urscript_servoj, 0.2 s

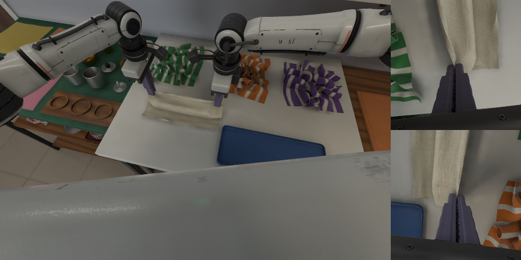R joints 86 29 -101 92 -98 77 -6, 490 -125 849, 6 -2 -100, 94 -33 6, 2. L joints 73 19 -78 69 71 -87 -62, 567 112 849, 6 -1 -100, -94 34 -6, 2. Torso joints 376. Base. Head -6 62. Camera 134 -7 1326, 47 -5 -88, -10 -99 0
servoj([1.4960, 0.5070, -1.7633, 1.6113, -1.7085, 1.3371, -0.0976]) # right
rq_move(251) # right
servoj([1.2685, 0.3370, -1.3638, 1.2019, 1.2320, -1.5145, -1.0769]) # left
rq_move(251) # left
set_torso([0.376])
set_base([0.000, 0.000, 0.0000])
set_head([-0.1035, 1.0825])

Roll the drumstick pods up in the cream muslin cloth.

servoj([1.4790, 0.4926, -1.7715, 1.5634, -1.7246, 1.3187, -0.1246]) # right
rq_move(249) # right
servoj([1.2602, 0.2983, -1.3685, 1.1234, 1.2203, -1.4848, -1.1117]) # left
rq_move(254) # left
set_head([-0.1032, 1.0811])
